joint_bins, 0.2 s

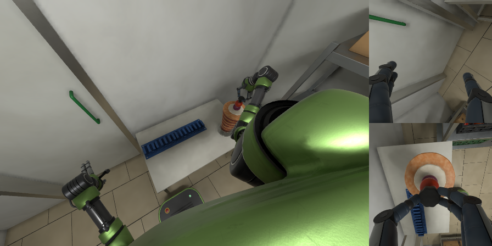R joints 57 37 82 33 -94 131, 462 -702 447, -1 0 -100, -100 -3 1, 31, tips 0 -27 143, 12 21 145, -12 21 145. L joints 16 -13 124 0 -100 0, 478 334 332, 74 22 -64, -61 -17 -77, 126, tips 0 75 145, 12 -74 147, -12 -74 147. Torso joints 797. Base. Head -29 56. Camera 95 -37 1071, 49 -27 -83, -48 -88 0

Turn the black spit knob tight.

128 127 129 126 129 131 33 128 128 128 128 128 128 128 128 128 128 128 128 128 128 128 255 128 128 128 128 128 128 128 128 128 128 128 128 128 128 128
